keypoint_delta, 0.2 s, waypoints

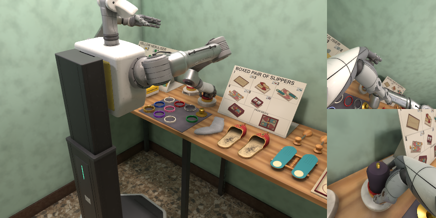R 272 797 1661, 7 84 53, 99 2 -15, 42, tips 12 11 134, 17 90 136, 7 49 67, -11 47 60. L -61 343 1677, 86 16 -48, -47 -13 -87, 104, tips 9 10 133, 25 -112 135, 6 -113 135, -11 -113 131. Base. Camera 857, 0 47 88, 100 1 0

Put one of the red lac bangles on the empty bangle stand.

R500500500515500498486500502t500501500i500499500m500500500r500499500 L500500500500500500500500500t500500500 B500500500
